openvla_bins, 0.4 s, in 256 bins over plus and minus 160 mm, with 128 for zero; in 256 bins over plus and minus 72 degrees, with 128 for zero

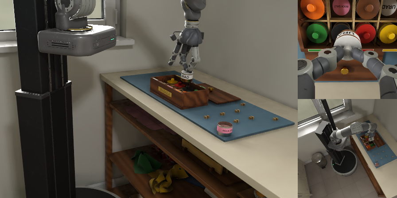R 174 -144 1495, -4 93 35, -45 -33 83, 9, tips 0 -17 175, 30 101 174, 0 15 177, -30 99 175. Base. Camera 516, 4 -94 -33

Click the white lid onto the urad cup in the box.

59 111 167 132 65 108 0 128 128 128 128 128 128 128 128 128 128 128 128 128 128 128
